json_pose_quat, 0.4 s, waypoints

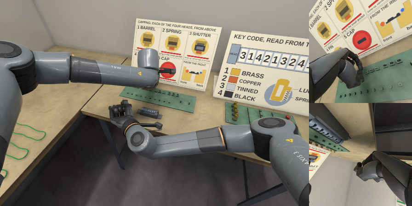R 529 191 918, 81 37 46, 16 61 -78, 0, tips 38 63 102, 25 42 64, 6 40 65, -13 37 59. L 683 61 869, 0 -1 -100, -100 -4 0, 0, tips 17 -39 107, 24 -50 109, 6 -44 67, -13 -41 60. Base. Head 6 46. Camera 131 8 1322, 69 7 -72, 10 -99 0
{"right": {"position": [0.529, 0.191, 0.918], "rotation": [0.811, -0.354, 0.383, -0.265], "gripper": 0.000, "thumb": [0.038, 0.063, 0.102], "index": [0.025, 0.042, 0.064], "middle": [0.006, 0.040, 0.065], "ring": [-0.013, 0.037, 0.059]}, "left": {"position": [0.683, 0.061, 0.869], "rotation": [0.001, 0.721, -0.693, 0.003], "gripper": 0.000, "thumb": [0.017, -0.039, 0.107], "index": [0.024, -0.050, 0.109], "middle": [0.006, -0.044, 0.067], "ring": [-0.013, -0.041, 0.060]}, "base": [0.000, 0.000, 0.000], "head": [0.100, 0.804]}

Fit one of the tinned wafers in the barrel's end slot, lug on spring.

{"right": {"thumb": [0.037, 0.064, 0.102], "ring": [-0.013, 0.037, 0.060]}, "left": {"position": [0.638, 0.072, 0.881], "rotation": [-0.002, 0.866, -0.501, -0.002], "thumb": [0.018, -0.042, 0.106], "index": [0.024, -0.047, 0.107], "ring": [-0.013, -0.041, 0.059]}}
